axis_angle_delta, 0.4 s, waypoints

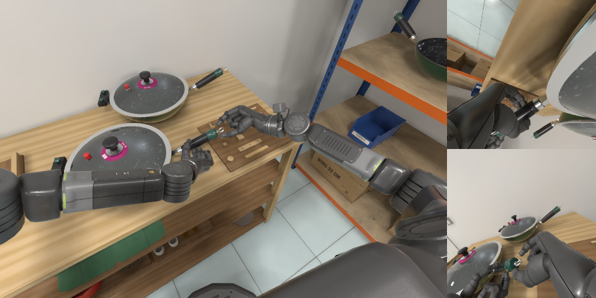R 513 -210 153, 14 88 -45, 99 -8 15, 17, tips 15 24 125, 15 69 125, 6 43 74, -10 40 66, -21 39 59. L 520 -112 105, 97 -25 -2, 13 44 89, 24, tips 15 -27 124, 24 -66 125, 7 -65 125, -10 -43 55, -22 -42 51. Base. Head -22 50. Camera 64 -32 633, 60 -24 -77, -38 -93 0

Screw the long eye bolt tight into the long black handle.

right position: -0.1 -0.2 0.0; rotation: -0.15 -0.89 0.44 33.4; gripper: 1.7; thumb: 0.0 -0.1 0.0; index: 0.0 0.0 0.0; middle: 0.0 0.0 0.1; ring: 0.0 0.0 0.0; little: 0.0 0.0 0.0
left position: 0.0 0.0 0.0; rotation: -0.72 0.45 0.52 0.7; gripper: 0.9; thumb: 0.3 -1.5 -0.4; index: 0.0 0.5 -0.1; middle: -0.1 1.1 -0.5; ring: 0.0 0.1 0.0; little: 0.0 0.0 0.0
base: 0.0 0.1 0.0
